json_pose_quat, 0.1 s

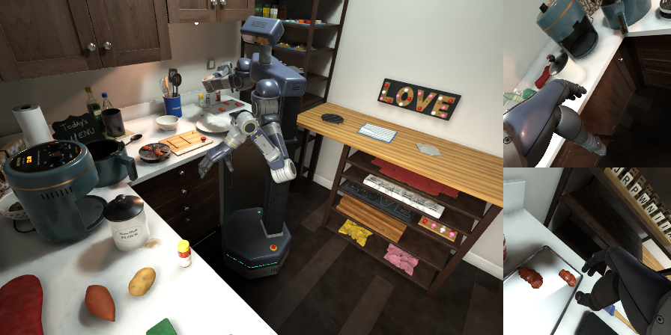R 16 -782 143, -1 0 -100, -78 -63 1, 38, tips 15 21 125, 24 73 126, 7 74 126, -10 40 66, -21 39 59. L 332 412 211, 0 0 -100, -100 0 0, 96, tips 15 12 123, 21 -106 124, 4 -106 125, -13 -107 122, -28 -104 102. Base. Camera 439 1274 818, -23 -79 -56, -97 25 5
{"right": {"position": [0.016, -0.782, 0.143], "rotation": [0.002, 0.902, -0.433, -0.003], "gripper": 0.038, "thumb": [0.015, 0.021, 0.125], "index": [0.024, 0.073, 0.126], "middle": [0.007, 0.074, 0.126], "ring": [-0.010, 0.040, 0.066], "little": [-0.021, 0.039, 0.059]}, "left": {"position": [0.332, 0.412, 0.211], "rotation": [0.001, 0.707, -0.707, 0.000], "gripper": 0.096, "thumb": [0.015, 0.012, 0.123], "index": [0.021, -0.106, 0.124], "middle": [0.004, -0.106, 0.125], "ring": [-0.013, -0.107, 0.122], "little": [-0.028, -0.104, 0.102]}, "base": [0.000, 0.000, 0.000]}

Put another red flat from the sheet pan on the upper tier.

{"right": {"position": [-0.015, -0.801, 0.122], "rotation": [0.002, 0.869, -0.494, -0.004], "thumb": [0.015, 0.021, 0.124]}}
